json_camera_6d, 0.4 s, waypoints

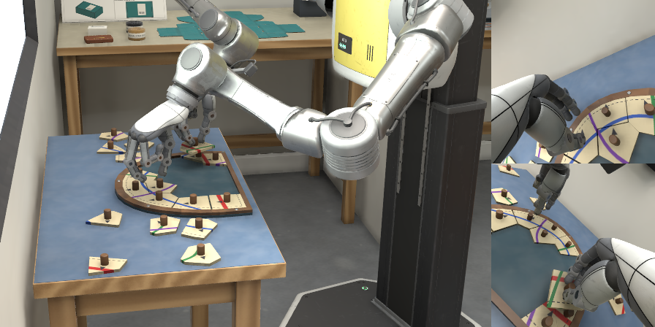R -111 -58 1817, 0 93 36, -91 15 -38, 7, tips 17 40 134, 25 63 135, 7 62 135, -11 45 64. L -188 15 1634, 0 93 36, 85 -19 49, 30, tips 15 -28 134, 25 -73 135, 7 -74 135, -11 -43 71. Base. Camera 679, 1 -93 -36
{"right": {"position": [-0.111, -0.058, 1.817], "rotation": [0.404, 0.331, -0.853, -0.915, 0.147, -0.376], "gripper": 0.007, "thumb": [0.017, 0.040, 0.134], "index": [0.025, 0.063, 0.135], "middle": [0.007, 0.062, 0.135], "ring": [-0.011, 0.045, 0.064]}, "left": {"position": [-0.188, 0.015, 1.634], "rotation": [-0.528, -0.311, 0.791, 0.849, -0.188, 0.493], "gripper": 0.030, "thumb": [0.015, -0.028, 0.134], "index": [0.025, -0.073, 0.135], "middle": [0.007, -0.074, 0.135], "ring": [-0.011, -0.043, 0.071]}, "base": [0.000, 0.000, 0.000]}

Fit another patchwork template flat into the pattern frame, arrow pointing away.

{"right": {"position": [-0.068, -0.017, 1.721], "rotation": [0.015, 0.367, -0.930, -1.000, -0.004, -0.017], "gripper": 0.000, "thumb": [0.016, 0.044, 0.133], "index": [0.024, 0.062, 0.134], "middle": [0.006, 0.059, 0.134], "ring": [-0.011, 0.045, 0.064]}, "left": {"position": [-0.210, 0.057, 1.525], "rotation": [-0.353, -0.344, 0.870, 0.936, -0.126, 0.330], "gripper": 0.030, "thumb": [0.015, -0.027, 0.134], "index": [0.025, -0.073, 0.135], "middle": [0.007, -0.074, 0.135], "ring": [-0.011, -0.043, 0.071]}, "base": [0.000, 0.000, 0.000]}
